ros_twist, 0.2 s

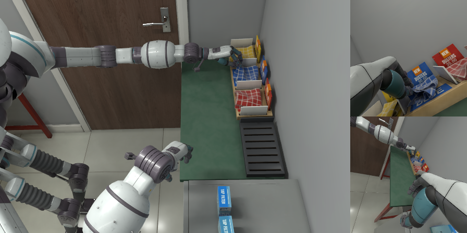R 692 -138 189, 1 0 -100, 50 86 0, 71, tips 21 13 153, 29 104 155, 5 103 154. L 986 519 82, 74 0 -67, -67 1 -74, 0, tips 19 -46 154, 30 -61 154, 6 -60 154. Base. Camera 781 -649 1125, -8 62 -78, 100 3 -8

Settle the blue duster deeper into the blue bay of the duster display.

right_twist: {linear: {x: 0.000, y: 0.000, z: 0.000}, angular: {x: 0.00, y: 0.00, z: 0.00}}
right_gripper: {position: 0.071}
right_thumb: {thumb_x: 0.000, thumb_y: 0.000, thumb_z: 0.000}
right_index: {index_x: 0.000, index_y: 0.000, index_z: 0.000}
right_middle: {middle_x: 0.000, middle_y: 0.000, middle_z: 0.000}
left_twist: {linear: {x: -0.003, y: 0.004, z: -0.026}, angular: {x: 0.00, y: 0.00, z: 0.00}}
left_gripper: {position: 0.000}
left_thumb: {thumb_x: 0.000, thumb_y: 0.000, thumb_z: 0.000}
left_index: {index_x: 0.000, index_y: 0.000, index_z: 0.000}
left_middle: {middle_x: 0.000, middle_y: 0.000, middle_z: 0.000}
cmd_vel: {linear: {x: 0.000, y: 0.000}, angular: {z: 0.00}}
